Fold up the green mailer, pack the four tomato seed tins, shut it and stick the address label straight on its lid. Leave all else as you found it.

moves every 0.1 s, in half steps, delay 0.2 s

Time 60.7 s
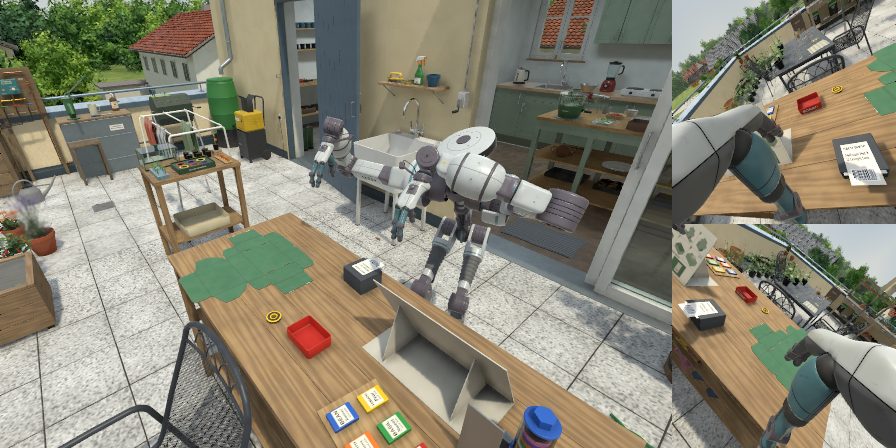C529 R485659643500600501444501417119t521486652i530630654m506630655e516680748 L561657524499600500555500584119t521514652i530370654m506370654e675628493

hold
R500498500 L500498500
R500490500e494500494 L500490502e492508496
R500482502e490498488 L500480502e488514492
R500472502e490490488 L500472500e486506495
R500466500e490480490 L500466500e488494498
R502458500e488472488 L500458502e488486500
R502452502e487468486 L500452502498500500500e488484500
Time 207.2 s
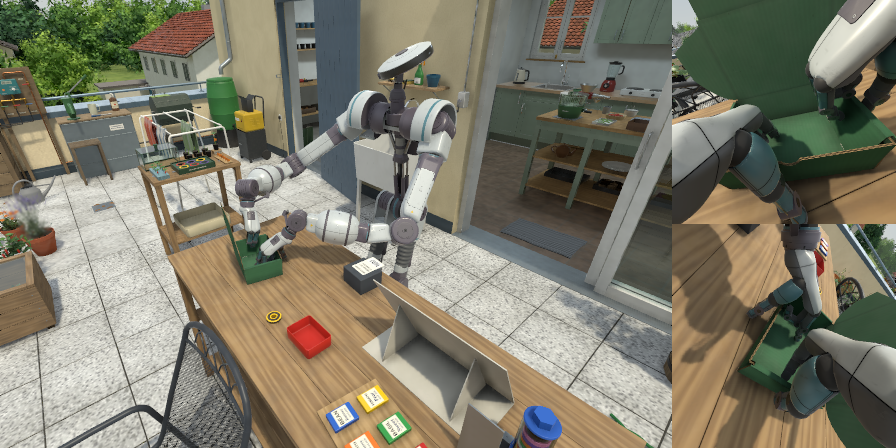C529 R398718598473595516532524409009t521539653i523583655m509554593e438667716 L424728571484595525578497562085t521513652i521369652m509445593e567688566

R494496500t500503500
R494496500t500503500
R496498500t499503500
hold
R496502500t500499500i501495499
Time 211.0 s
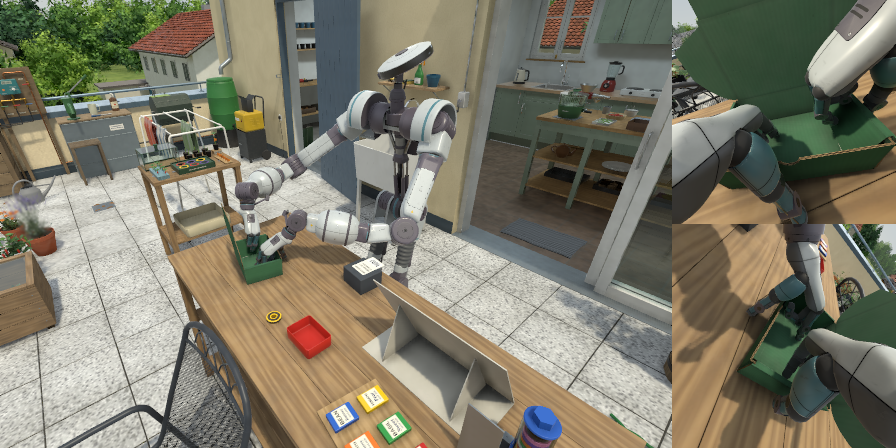C529 R398721597474595514533523408018t522533653i522588654m509554592e439669716 L424728571484595525578497562085t521513652i521369652m509445593e567688567

Ri500502500
hold
Rt500503500i500501500
Ri500501500
Rt499503500
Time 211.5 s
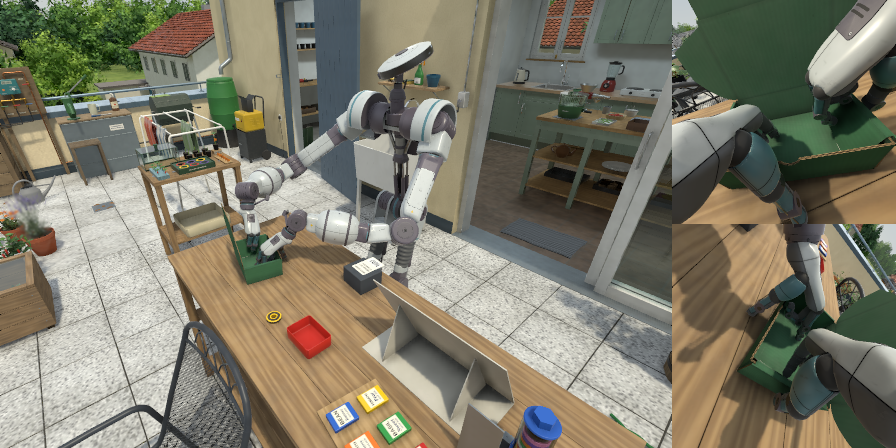C529 R398721597474595514533523408015t522537653i522591654m509555592e439669716 L424728571484596525578497562085t521513652i521369652m509445593e567688566

Rt499503500i499501500
R496502500i500501500
R494500502t500503500
R494498502i500501500 Li501508502
R496498500t500503500i499501500
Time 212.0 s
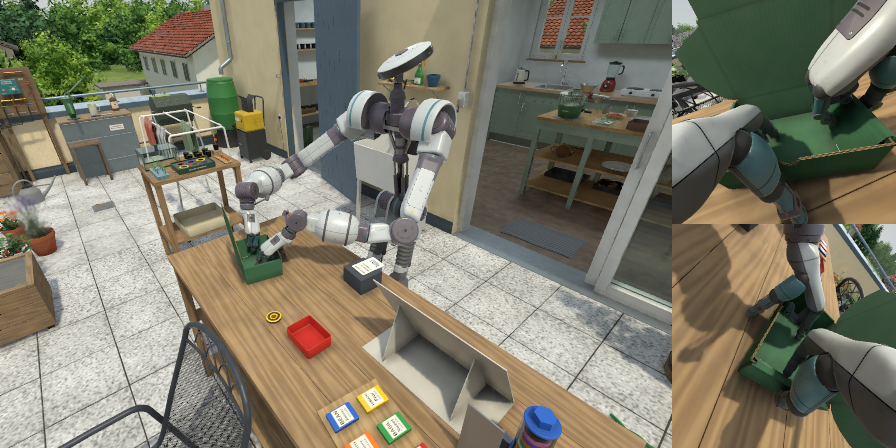C529 R398721597474595514533523408012t521541653i522593654m509555592e439669716 L424728571484595525578497562085t521513652i521369652m509445593e567688566

R496496498
R496496500t500498500i500501500
R494498500t501507497i502490499m500500499
Rt502518494i503479497m500500496
R496504498t501514496i502483498 Li501508502
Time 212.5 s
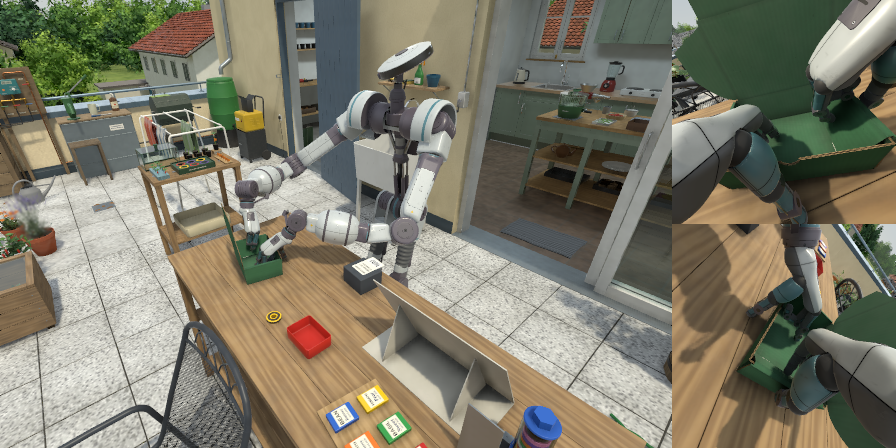C529 R398719598474595514533523408012t521543653i521596654m509555592e439668716 L424728571484596525578497562085t521513652i521369652m509445593e567688566

Rt501514495i501489498m500500496
Rt501515495i501490498m500500496 Li502508502
Rt501517495i501489498m500500496 Li502508502
Rt502518494i502487497m500500497 Li502508502
Rt502519493i502485497m500500498
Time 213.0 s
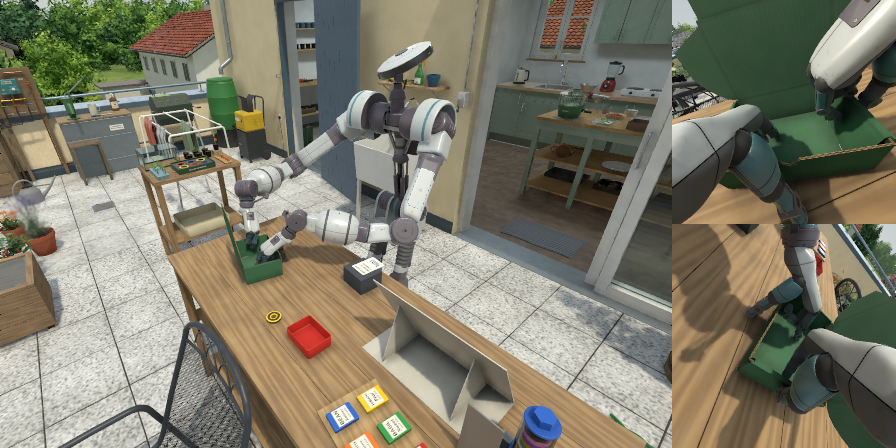C529 R398719598474595514533523408002t522548652i523586654m509555586e439668716 L424728571484596525578497563085t521513652i521369652m509445593e567688566

Rt502520492i502484496m500500498 Li501509502
R500504500494498496500t502521492i502483496
R502502506484498493500t502522492
R500504510478496489500t503523491i503482495m500500499
R500504510475496487500t503523491i503480495
